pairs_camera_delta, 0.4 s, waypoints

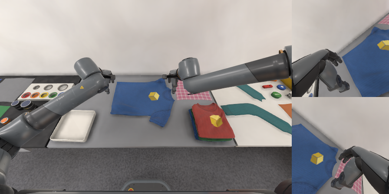R 150 -63 660, 2 64 77, -1 -77 64, 67, tips 17 5 124, 27 88 125, 6 89 124, -16 89 121. L -205 -62 658, -1 63 77, 0 77 -63, 67, tips 16 -5 124, 27 -88 125, 6 -89 125, -16 -89 121. Base. Head 0 50. Camera 1432, 0 -64 -77

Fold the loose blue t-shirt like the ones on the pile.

R: position x=+0 y=+64 z=+78 grip=+1 thumb thumb_x=+0 thumb_y=+0 thumb_z=+0 index index_x=+0 index_y=+0 index_z=+0 middle middle_x=+0 middle_y=+0 middle_z=+0 ring ring_x=+0 ring_y=+0 ring_z=+0 | L: position x=+0 y=+64 z=+78 rotation rx=+0.0 ry=+0.1 rz=+0.1 grip=+1 thumb thumb_x=+0 thumb_y=+0 thumb_z=+0 index index_x=+0 index_y=+0 index_z=+0 middle middle_x=+0 middle_y=+0 middle_z=+0 ring ring_x=+0 ring_y=+0 ring_z=+0 | base forward=+0 left=+0 turn_left=+0.0 | head pan=+0.0 tilt=-0.1
